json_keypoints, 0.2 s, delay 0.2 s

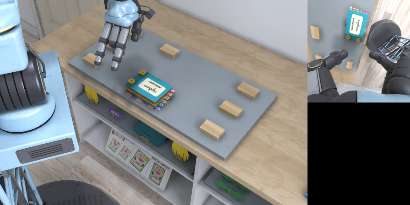R 399 206 228, 4 -3 -100, -73 -68 -1, 60, tips 0 -43 167, 30 125 157, 0 40 169, -30 124 157. Camera 183 -741 973, 21 66 -72, 95 -31 0
{"arm": {"points": [394.8, 208.9, 348.0, 428.5, 233.2, 228.5, 370.2, 178.6, 227.7], "thumb": [0.0, -42.7, 166.9], "index": [30.3, 124.5, 157.2], "middle": [0.0, 40.5, 169.1], "ring": [-30.3, 124.4, 157.2]}}

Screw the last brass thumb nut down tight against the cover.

{"done": true}
